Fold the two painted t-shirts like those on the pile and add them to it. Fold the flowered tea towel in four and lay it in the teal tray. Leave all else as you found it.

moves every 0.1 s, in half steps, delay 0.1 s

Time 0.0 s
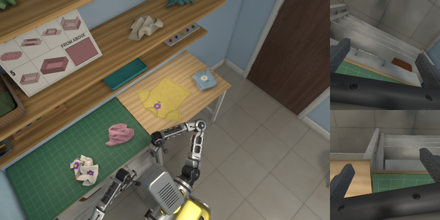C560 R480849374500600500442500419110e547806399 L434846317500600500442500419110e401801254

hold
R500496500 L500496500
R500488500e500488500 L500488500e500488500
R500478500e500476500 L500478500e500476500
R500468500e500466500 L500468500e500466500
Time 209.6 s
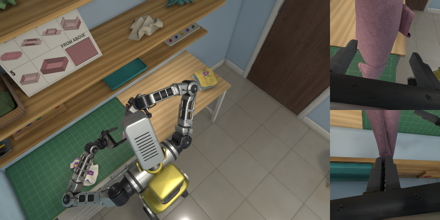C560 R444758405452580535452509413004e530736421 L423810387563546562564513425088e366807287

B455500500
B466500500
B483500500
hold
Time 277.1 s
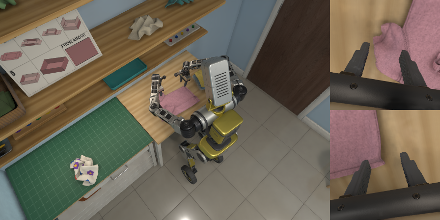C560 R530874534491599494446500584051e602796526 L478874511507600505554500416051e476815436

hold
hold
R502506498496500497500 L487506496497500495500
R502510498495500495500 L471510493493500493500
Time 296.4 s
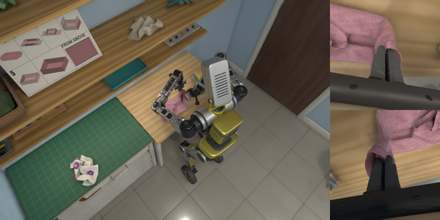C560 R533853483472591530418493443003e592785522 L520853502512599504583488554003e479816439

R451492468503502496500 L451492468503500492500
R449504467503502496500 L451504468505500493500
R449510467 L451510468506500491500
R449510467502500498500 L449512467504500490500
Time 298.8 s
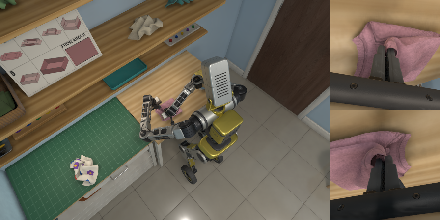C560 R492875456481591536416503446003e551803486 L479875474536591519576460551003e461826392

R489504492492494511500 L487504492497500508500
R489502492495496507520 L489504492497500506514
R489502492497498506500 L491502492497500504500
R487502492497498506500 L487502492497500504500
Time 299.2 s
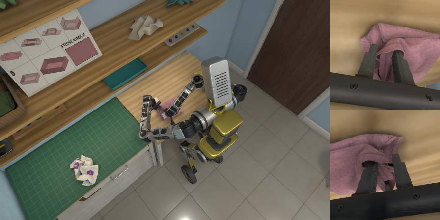C560 R489876454473591530418495443026e552803487 L476876473532593517577464552026e460825391

R482500489494494509500 L482500489495500507500
R474500484492492513500 L474500484492502511500
R473502481490492515500 L473502481492502511500
R473498481490494515503 L473498481492500511503
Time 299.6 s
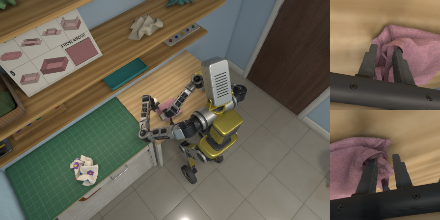C560 R485876452465590525421486440026e552804487 L472876470526596513580471553026e459824391

R482480487492494511500 L480480487492500511500
R491460492494494509500 L491460494492500511500
R494450497494496509500 L494450497492500513500
R494452497494496509500 L494452497494500511500
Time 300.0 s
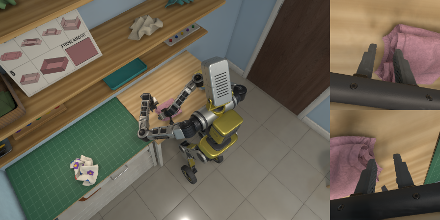C560 R481872449457588519425477438029e553803489 L468872467519598508581480554029e458821391

R496472497 L498472498497500506500
R498490500500498502503 L500492498498500502500
R500500500500500500500 L500500500
hold
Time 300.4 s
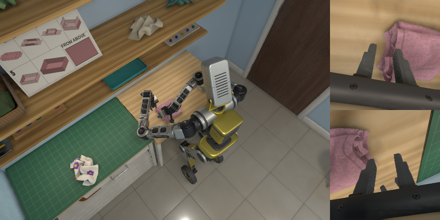C560 R480865449453587516428472437032e554800492 L468865467514599505582486555029e457818392

hold
hold
R509496506494512499500 L499494492504508501505
R518490511488524500504 L497488481506514501509
R524488514486528500500 L496486477508516501500
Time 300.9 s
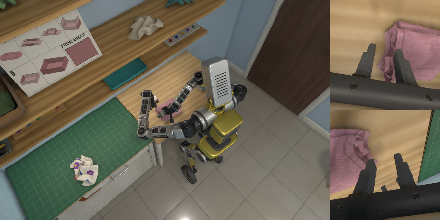C560 R481865449454587516425471440032e554800492 L467865466514599506584485553034e457818392

R524490514486530500503 L495486479508516501504
R522490514486530500500 L495486481508516501500
R522488514486528500503 L495486479508516501504
R522488514488528500500 L495486479508516501500
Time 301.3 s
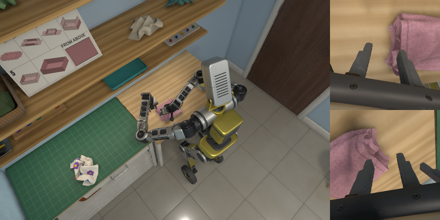C560 R486862452457589516414466462039e557801496 L466861462513599510590484541042e456816385

R522488512488528500500 L495486479508516501504
R522490512486530500500 L495486479508516501500
R522490512486530500505 L495486479508516501504
R522488512486528500500 L495486479508516501500
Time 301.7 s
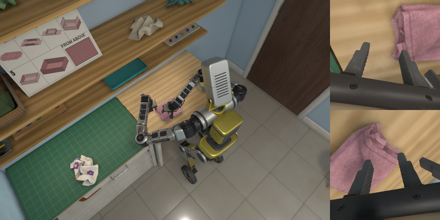C560 R491860455461591516408463485042e560802500 L465858457514598514594483529050e456813378

R522490514486528500503e517512517 L495486479508516501504
R522490514486528500500e516512515 L497488479508516501500
R522490512488530500500e516508515 L497488479506516501504
R522488512488530500500e518510515 L495486479506516501500
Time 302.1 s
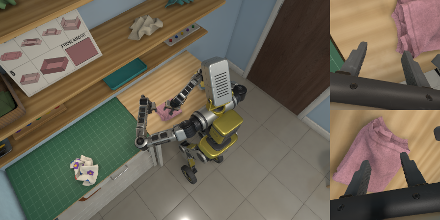C560 R496857458464592514408463509050e564804504 L465855452515597518597482516058e456810371

R522488512486528500505e518508515 L495484479508514501504
R522490514486528500500 L495486479508514501500
R520490511488526500500 L497488479508516501500
R513494506492516499500 L498492488
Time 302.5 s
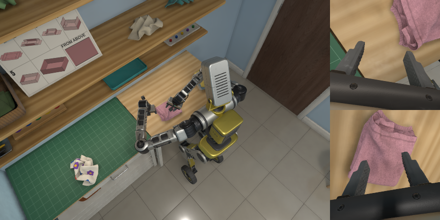C560 R501855460467593512411464530055e568805507 L464853448516596522598483506066e458806364

hold
R500500500
hold
hold
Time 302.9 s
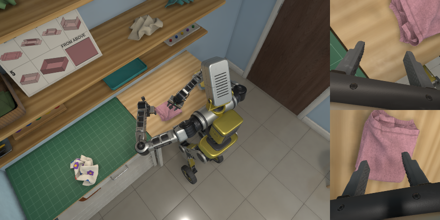C560 R503854461468594511415467540055e569806508 L463851446516596523599483499066e458805362

hold
R503500507496514499500 L500500498502506500500
R506502513492528499500 L503500496504510501503
R510504516488534498500 L505498497504512501500
R510504516488534498503 L507498495504512501500
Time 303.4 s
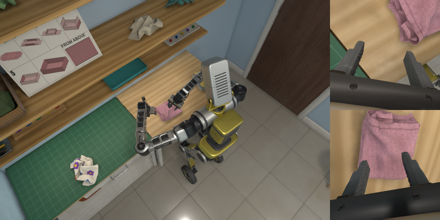C560 R504854463470595511421469553055e570806509 L464851446517596524599484495069e458804361

R510502516490532498500 L507500495506510501500
R510502516490532498500 L505500497506510501500
R510502514488532498500 L505498497504512503500
R508504515488532498500 L505498497504512503503
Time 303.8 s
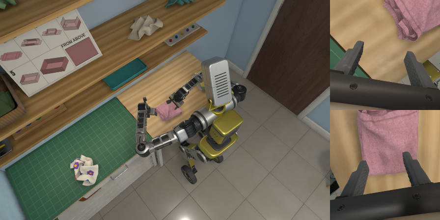C560 R506855466474596510436475573058e572809510 L465851445518595526598485486069e459803359

R508502515490532498500 L505498497506512501500
R508502515490532498500 L505498497506512501500
R508502513488532498500 L505500495504510501500
R508504513488532498503 L505500495504510501500
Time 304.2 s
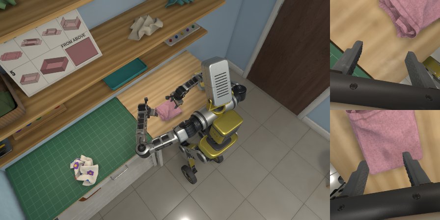C560 R508855470478597508456483588058e574811511 L466851444520594528596487476072e460802357

R510504516490534498500 L507498497504512501500
R510502516490532498500 L507498497504512501503
R508502513490532498500 L505498495506510501500
R508502513488532498500 L505498495506510501500
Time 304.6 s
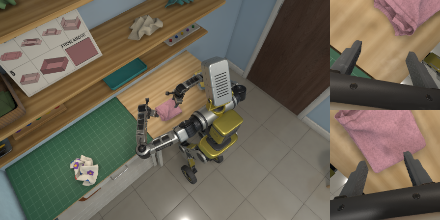C560 R510856473481598505479491597061e577814512 L467850443522593529594488468075e460801355

R508502513488532498500 L505498497504512501500
R508504515490532498500 L505500497504512503503
R508506513492534497500 L505500495506512503500
R506506513492536497503 L507498495506512501500
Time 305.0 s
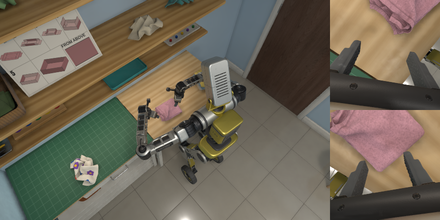C560 R511856476483599501503499600061e580816513 L468850442523592531591491459078e461799354

R506508513492536497500e507518497 L507498495506514501500
R506508513492536497500 L507498495508514503503
R504508513492536497500 L507498495508512503500
R504508513495534495500 L507498495508512503500
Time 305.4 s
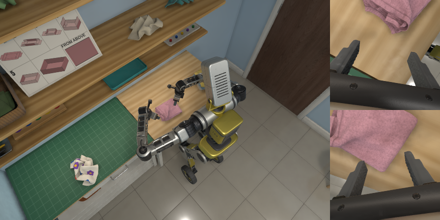C560 R513858479486599500531505595064e582819513 L470850441524591533586495450081e462798351

R506508513495534495500 L505500495506514501500
R506508513492536497500 L507500495506514501503
R506510513492536497500 L507498495508514503500
R506508513494536497500 L507498495508514503500
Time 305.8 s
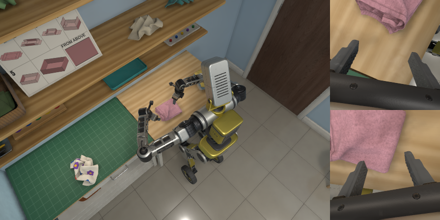C560 R514860482489599498555508583064e583821513 L471849440526590535581499441084e463796349

R504506513494536497500 L507498495506512501500
R504508513492536497503 L507498495506512501504
R504510511493534495500 L507498495506514503500
R504508511495532495500 L505498495506512503500
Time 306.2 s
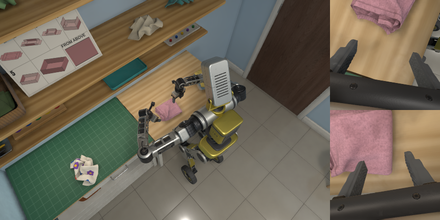C560 R515862484491599496576510564064e585823513 L473849439528588537575504434088e464794347

R503504507496520497500 L503500496504508501500
hold
hold
L500500500
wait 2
R502522498500502500500
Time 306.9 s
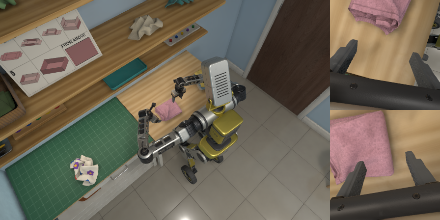C560 R515863486492600494583510555067e586825512 L473849438530588538571506430088e465793346

R506544499500504500500
R508552499
R506550499500502502500
R505548497500502500500
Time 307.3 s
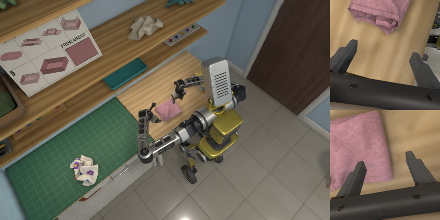C560 R516870485492600495584510553067e588828512 L473849438530588538571506430088e465793346

R502546498
R498544500
R498540500500500500488
R496526497
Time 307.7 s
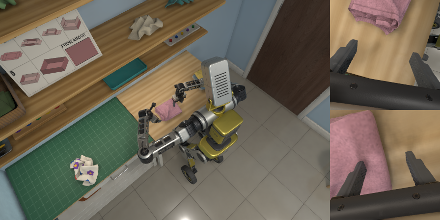C560 R517880485492600495585510552067e590832510 L473849438530588538571506430088e465793346

R493510495500500502479
R491502494
R491502494500500500489
R491502492
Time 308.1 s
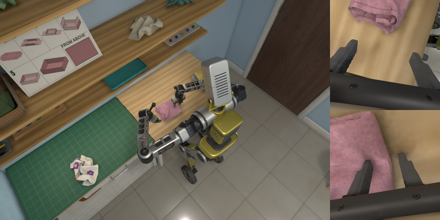C560 R515884484491599494585511552044e589833509 L473849438530588538571506430088e465793346

R491502494500500498489
R491504494
R491504494500500500490
R491504492
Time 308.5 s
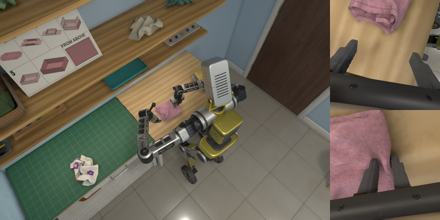C560 R513884483492599494585510552022e587833507 L473849438530588538571506430088e465793346

R491504492500500500494
R489504492500500500494
R491506494
R494506497
